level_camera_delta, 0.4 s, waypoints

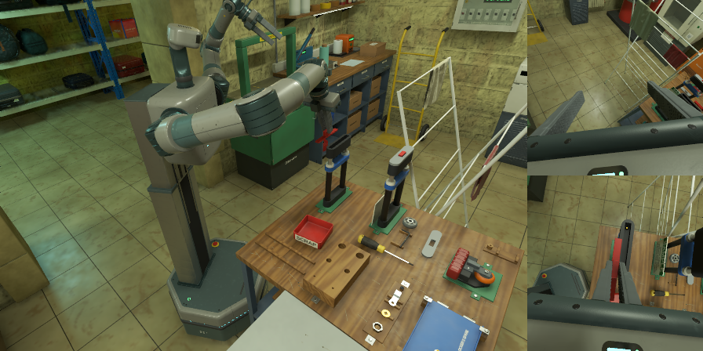R 209 516 1065, 25 93 27, 74 0 -68, 13. L 38 282 1617, 75 66 -3, 27 -34 -90, 128. Base. Camera 1709, -4 56 83, 100 7 0

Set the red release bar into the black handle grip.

R556520528500500499488 L500500501500500500500 B500500500
